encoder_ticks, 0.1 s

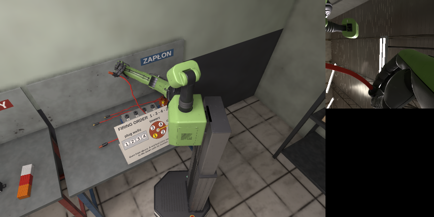R joints 30 55 66 103 75, 432 -365 540, 28 95 12, -58 7 81, 15, tips 14 31 124, 23 61 126, 7 61 125, -10 43 56. Torso joints 840. Base. Camera 168 653 1348, -1 -67 -75, -100 3 -1
2390,2669,2801,3222,2899,15,14,31,124,23,61,126,7,61,125,-10,43,56,840,0,0,2048

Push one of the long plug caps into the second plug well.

2337,2691,2755,3217,2918,0,19,50,118,22,48,121,6,55,123,-10,43,56,840,0,0,2048
